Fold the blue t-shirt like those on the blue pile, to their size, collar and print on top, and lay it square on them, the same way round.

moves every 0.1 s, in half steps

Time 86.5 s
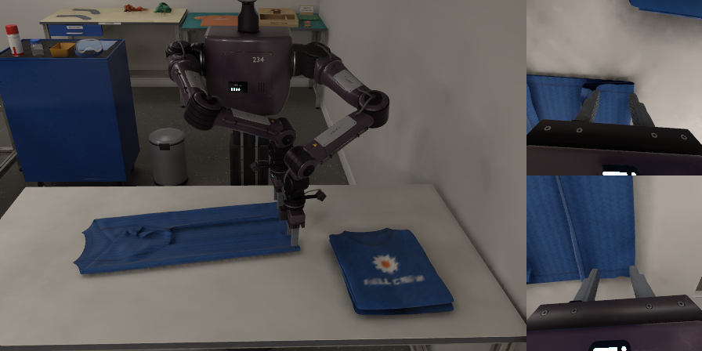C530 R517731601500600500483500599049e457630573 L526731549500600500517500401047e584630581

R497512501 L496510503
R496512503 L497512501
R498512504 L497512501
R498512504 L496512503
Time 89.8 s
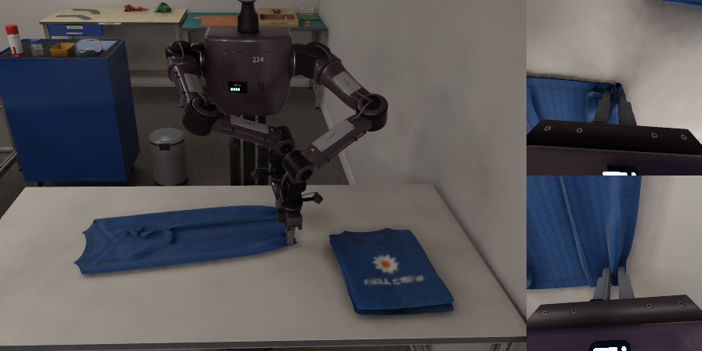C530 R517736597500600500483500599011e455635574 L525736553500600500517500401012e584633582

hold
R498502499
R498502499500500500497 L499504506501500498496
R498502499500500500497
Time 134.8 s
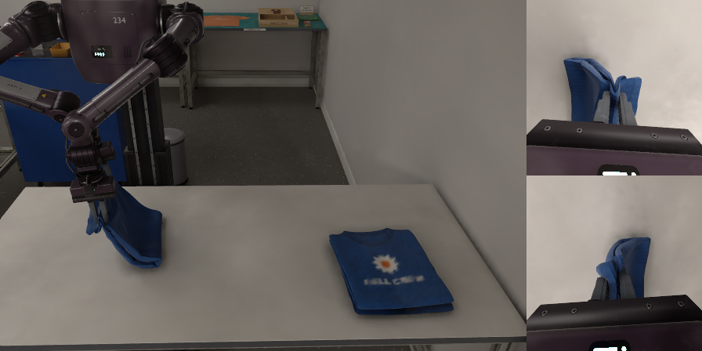C530 R377694574521598505594478526014e293600562 L388694521504600501402504481013e439582549

R501472498499496502500 L509472500501496503500
R501470498499494502500 L510470499501494503500
R499470497501494503500e503476490 L509470500498494504500
R498470495501494503500e506474489 L513468498498494504500
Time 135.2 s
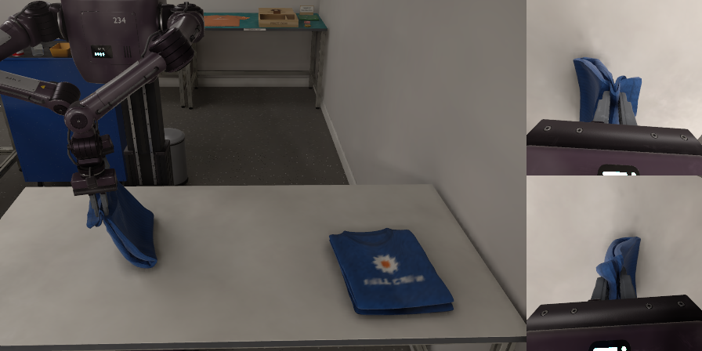C530 R377688573520598505593479529014e293596561 L389688521502600501403502477013e444578549

R499470493498492504500 L513468498498492504500
R499468493498492504500 L513468498500492504500
R499468493500492504500 L515468497500492504500
R498470492500490504500 L515470497498490504500
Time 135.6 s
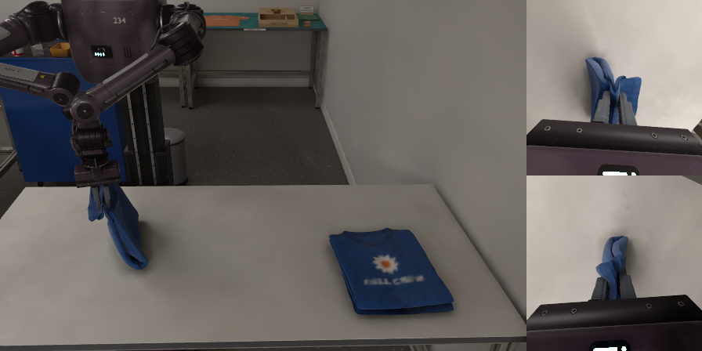C530 R376681571517598506592482535014e295592559 L392681520499600500404499471013e450574549

R499470490497488505500 L515470497497488505500
R497472489497488505500 L518470496497488505500
R498472487497488505500 L520472497499488506500
R496472482496486507500 L521472495499484506500
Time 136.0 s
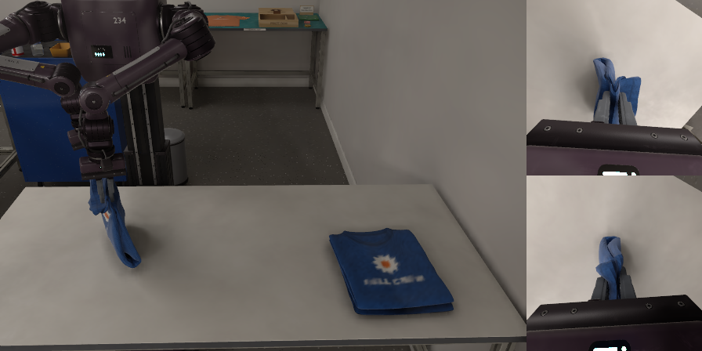C530 R375675568513599505589486543014e296587557 L396675518495600498407495463012e458571551

R495472479497484510500e518470487 L523472492497482505500
R495472475496482512500e525454484 L525472491497482505500
R494474474493480512500e529444484 L528472490496480507500
R494474469492480511500e529442488 L531474489496478507500
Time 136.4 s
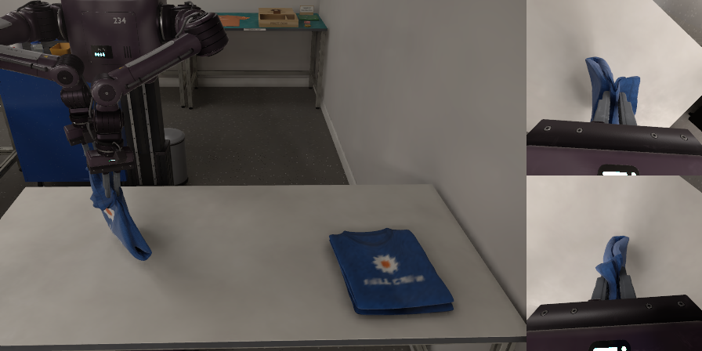C530 R374669562505600503583494555014e302578554 L401669516491599495414489450012e467569553

R496476466492480511500e532440492 L530476491494476506500e538492514
R494478465492478511500e532440495 L528478490494476506500e535492515
R492478464492478511500e533444497 L526478489494476506500e533494515
R493480462492478511500e526464498 L526480489494476506500
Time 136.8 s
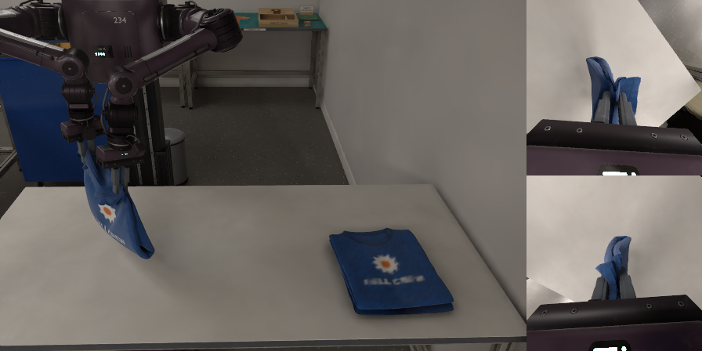C530 R373664554496600497573505568014e309565553 L408664513487599489425483436012e475567557

R494482460490480510500e517484498 L525480488494478506500
R495484459491480509500 L523484487494478506500
R494484456489480508500 L523486487493478505500
R497484455489480508500 L521486486493478505500
